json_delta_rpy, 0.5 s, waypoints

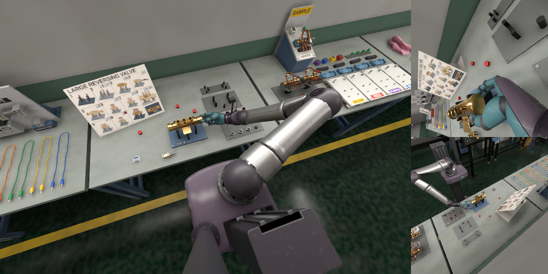R 468 10 106, 0 100 0, 77 0 -64, 45, tips 15 17 124, 23 77 126, 6 78 126, -10 40 65, -21 39 59. Base. Camera 2 133 823, 44 -14 -89, -30 -95 0

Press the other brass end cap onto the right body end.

{"arm": {"position": {"x": 1.1, "y": 0.6, "z": -0.8}, "grip": 0.27, "thumb": {"thumb_x": 2.6, "thumb_y": 31.0, "thumb_z": -8.3}, "index": {"index_x": -1.3, "index_y": -18.3, "index_z": -4.5}, "middle": {"middle_x": 0.0, "middle_y": -16.4, "middle_z": -4.6}, "ring": {"ring_x": 0.0, "ring_y": 0.5, "ring_z": -3.3}, "little": {"little_x": 0.8, "little_y": 0.4, "little_z": -3.3}}, "base": {"forward": 0.1, "left": 0.1, "turn_left": 0.1}}
